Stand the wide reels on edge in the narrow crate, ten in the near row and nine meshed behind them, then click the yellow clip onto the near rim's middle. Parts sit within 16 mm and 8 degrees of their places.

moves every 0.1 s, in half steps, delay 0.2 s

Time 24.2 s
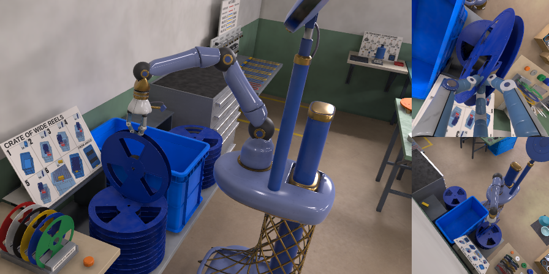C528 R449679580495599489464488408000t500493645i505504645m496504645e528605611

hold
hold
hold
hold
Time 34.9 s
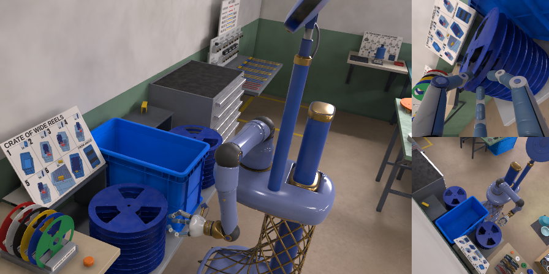C528 R489759544409519536517598493030t500477647i520512647m481511647e536667529

R466500512t500505500m504497500
R465498515t500505500i495497500m505498500
R467498514t500505500i495497500m505498500
R472500511t500505500i495497500m505498500
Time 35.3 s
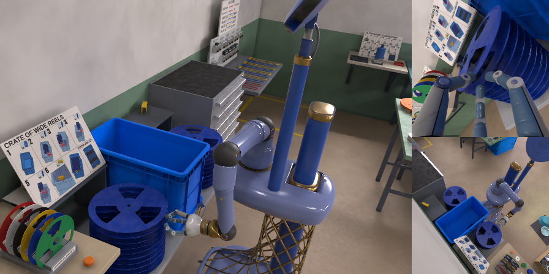C528 R485759545409519536517598493021t500481647i516509647m484509647e534667530

R480500508t500505500i495497500m505497500
R489498505t500505500i495497500m505497500
R494498502t500505500i495497500m505497500
R498500501t500500499i494497500m505497500
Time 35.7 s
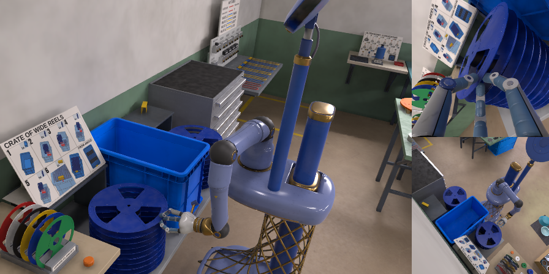C528 R479759547409519536517598493009t500487647i511506647m489507647e531666532

Rt500502499i497498498m502498498
Rt500516491i481488485m519488486
R500496500t500529481i467480467m533480468
R502480499499500498500t500536471i461477452m540477453
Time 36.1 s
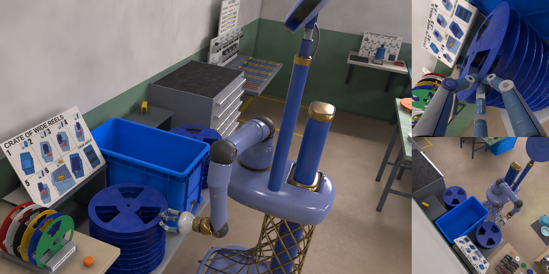C528 R478759548409519536518598493003t500489647i507505648m493505648e531666532

R501462497498502496500i462477454
R500436494497502493500i462476454
R496414491496504491500m538476455
R491390482492512486500
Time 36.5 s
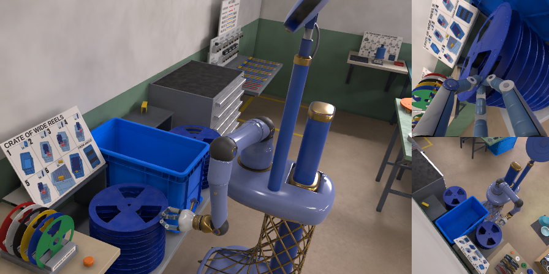C528 R479755547409520536519598493000t500493645i504504646m495505646e531662533

R483374475490520480500
R474368469487526475500
R467368468485530474500t500533473
R462370470482534473500
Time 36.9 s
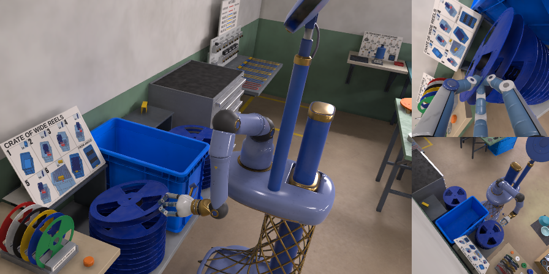C528 R477734544415532542528595486000t500493645i504504646m495504645e531637542

R458372476480534473500
R456374482479534476500
R455376486477534477500
R455378495476534479500
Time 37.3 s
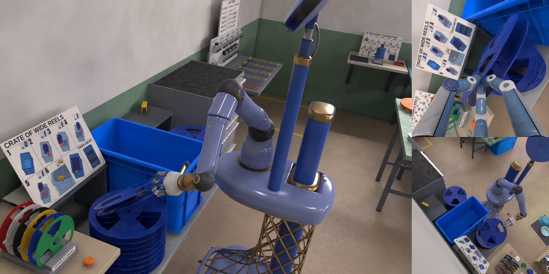C528 R470708539435553554541585466000t500492645i504505646m495505646e533617558

R454384504475534482500
R454392515475534482500
R452404526473534483500
R453414539472532485500
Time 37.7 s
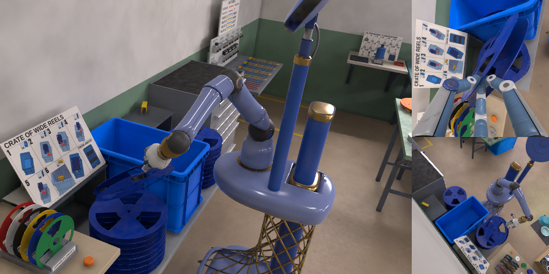C528 R462684538459572555543569442000t500493645i504505646m495505645e531612567

R455422549473532487500
R459426558472534490500
R461430564471534493500
R468436569471534493500
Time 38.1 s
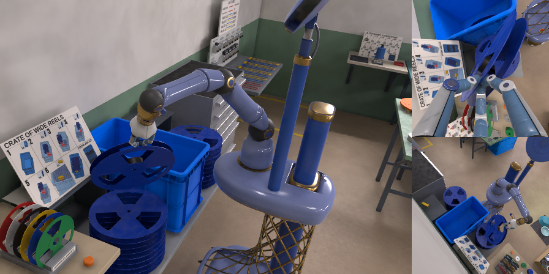C528 R453666545481587546533550420000t500493645i504504646m495504645e524615572

R475440580472534494500
R484448598472536496500
R495454614471536499500m538477455
R507462627472534501500
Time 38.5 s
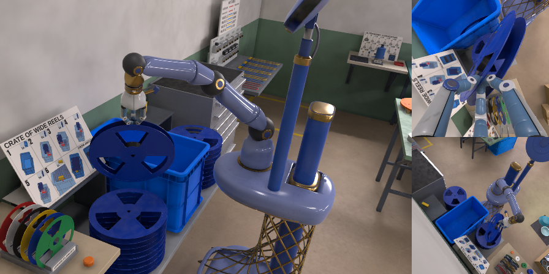C528 R447653558496596528514528405000t500493645i504504645m495504645e517619579

R516470634475534502500
R524476635477532501500
R529480633479528502500
R535486633484522502500
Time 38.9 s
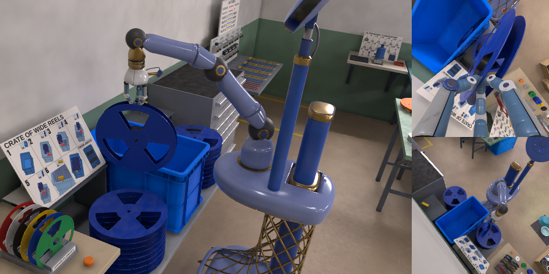C528 R448645584500600508489508401000t500493645i504504645m495504645e521610599

R543492629486518504500e563464563
R543498619491514504500
R540502607493510503500
R533508590494508502500
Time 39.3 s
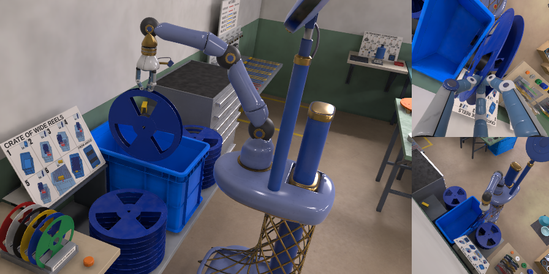C528 R455643611499600495472495404000t500493645i504504645m495504645e534602614

R528514577496506500500
R523520562496506502500
R519524546498504501500
R514522533498504501500
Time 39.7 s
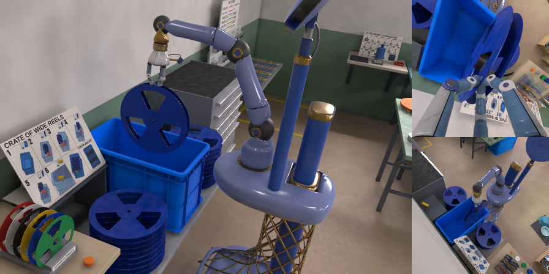C528 R462645631496599490466489407000t500493645i504504645m495504645e542598621

R509516522
R505508511
hold
R500498500
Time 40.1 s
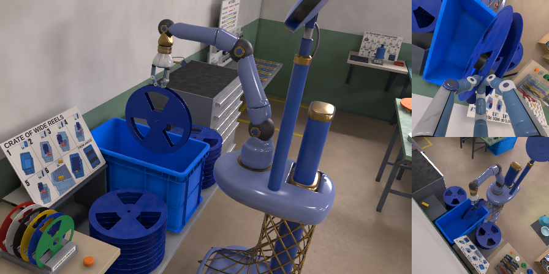C528 R465650638495599488463488408000t500493645i504504645m495504645e545598622

hold
R500500500
R498512496
R500528494
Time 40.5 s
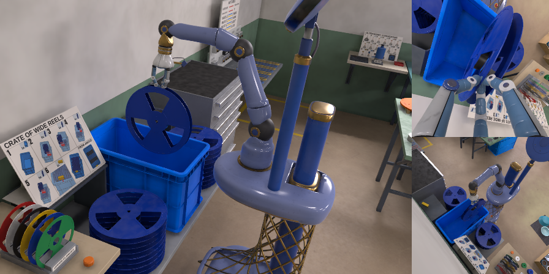C528 R465650639495599489463488408000t500493645i504504645m495504645e545598623

R498546490502500499500
R497562488
R496580484502500499500
R495594483502500499500
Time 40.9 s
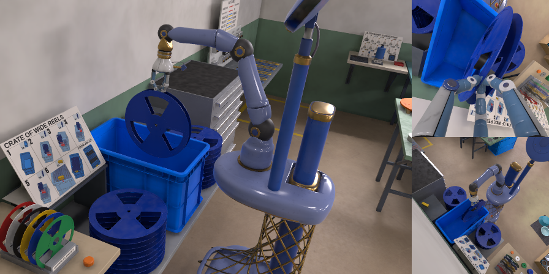C528 R465656638496599489463488408000t500493645i504504645m495504645e546597622

R497602482
R498604486
R500604489
R500604489
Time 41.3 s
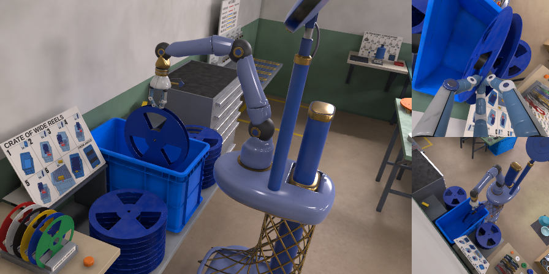C528 R464673635497599490463490407000t500493645i504504645m495504645e544598622

R501604491
R501604491
R501604491
R501604491
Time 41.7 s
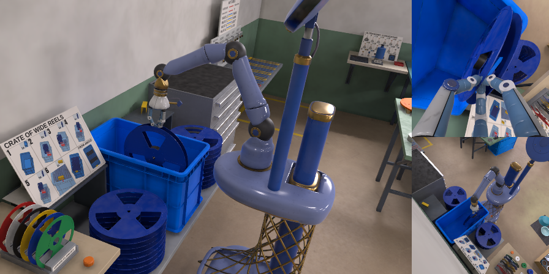C528 R464698632497599490464490407000t500493645i504504645m495504645e538602625

R501604491503502501500
R498600490
R500582489498500501500
R500560489496500502500
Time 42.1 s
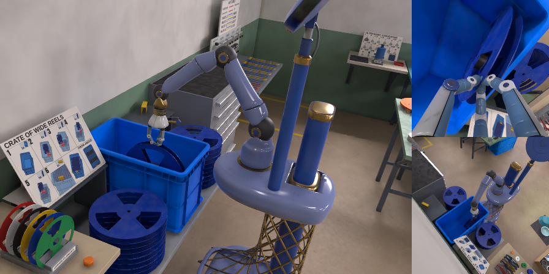C528 R464718630497599490464490407000t500493645i504504645m495504645e529609629

R500542489495500504500
R498532490493500505500
R498526494
R498520496
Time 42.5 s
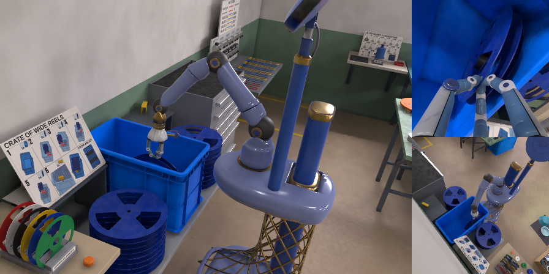C528 R463736628496599489464488408000t500493645i504504645m495504645e523615631

R501518497498500501500
R502514499
R500506500
hold
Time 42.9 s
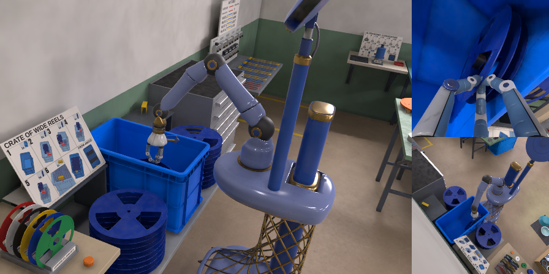C528 R463741627495599487464486408000t500493645i504504646m495504645e520618633

R500500500
hold
hold
R500502500
R500504500
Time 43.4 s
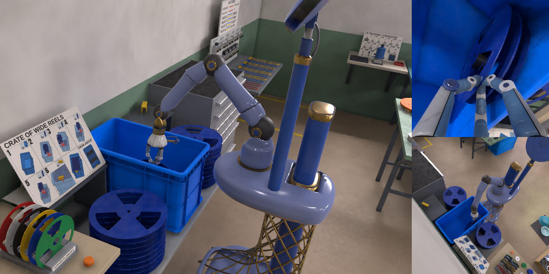C528 R463742627495599486464485408000t500493645i504504645m495504645e520619634

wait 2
R502506499t500529477i465478461m535478461
R502508499t500513490i482487482m518488482
R502506499t500492500i506501498m495501498
R499502498t500484502i515507501m485507501
R500492500t500483503
R502474499
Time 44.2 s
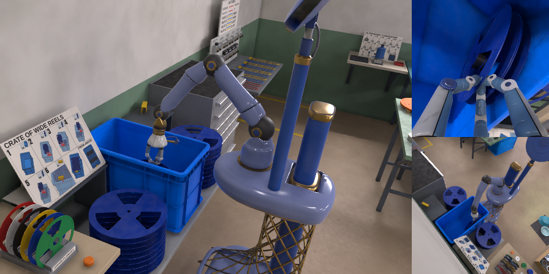C528 R463742627495599486464485408002t500489644i506505644m493505644e520619634

R505430496506496498500t500496500
R507390491514490496500t500501500
R518386475524478495500
R527408454531468491500i501500500
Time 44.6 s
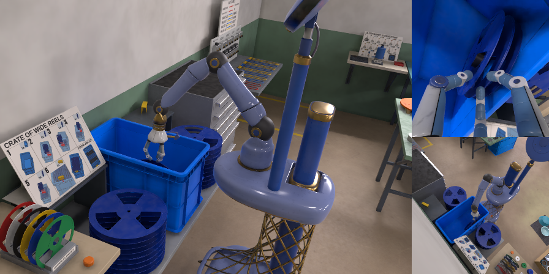C528 R463733626496599489465488407030t500475646i519511646m481511646e523615632

R526442427537462491500
R521470405538460493500
R520488390539458495500
R520494386539458499500
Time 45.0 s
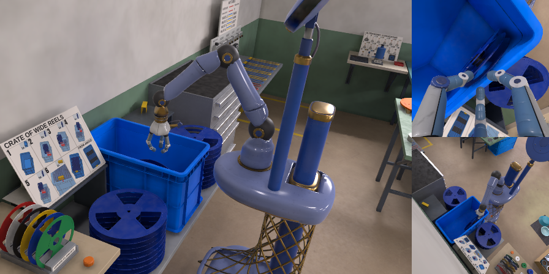C528 R468716616500599511487511401030t500477647i520511646m480511646e531603617

R519496384538460504500
R522496385537460506500
R522498387538460508500
R525504392537462511500
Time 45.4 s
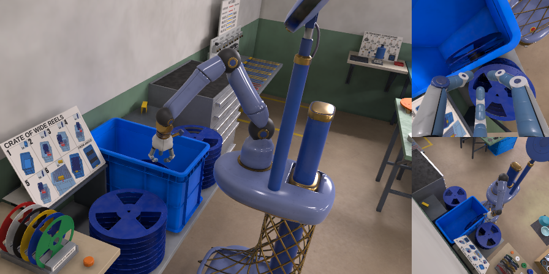C528 R472714593492593537516538409030t500477647i520511646m480512646e531602599

R533516402536462513500
R543526411535460516500
R551534420534460519500
R553540424531460522500
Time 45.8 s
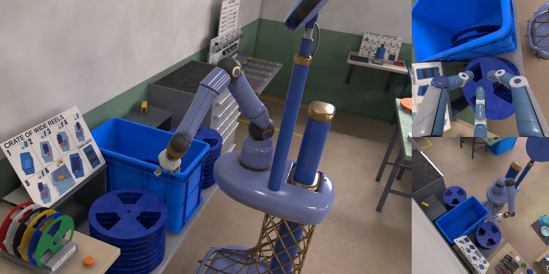C528 R477716571471579555535562429030t500477647i520511646m480511646e531606581

R554544426530460525500
R554544428528462525500
R555546430527462528500
R552554433525462529500
